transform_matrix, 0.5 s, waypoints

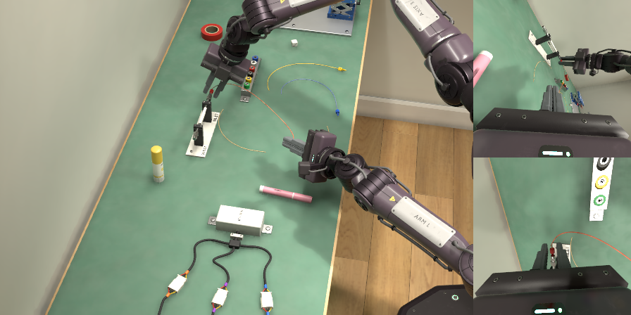R 392 -731 62, 28 -27 -92, -65 65 -38, 17. L 358 -450 80, 10 -96 -25, -40 -27 88, 0. Camera 1205 608 1305, -40 -61 -69, -83 55 0
right matrix: -0.707 -0.651 0.275 0.392 -0.707 0.654 -0.268 -0.731 -0.005 -0.384 -0.923 0.062; gripper: 0.017
left matrix: 0.912 -0.398 0.099 0.358 -0.014 -0.272 -0.962 -0.450 0.410 0.876 -0.254 0.080; gripper: 0.000

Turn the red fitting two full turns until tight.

right matrix: -0.707 -0.389 0.591 0.391 -0.707 0.396 -0.585 -0.730 -0.007 -0.832 -0.555 0.062
left matrix: 0.912 -0.399 0.098 0.359 -0.016 -0.272 -0.962 -0.449 0.411 0.876 -0.254 0.081; gripper: 0.003
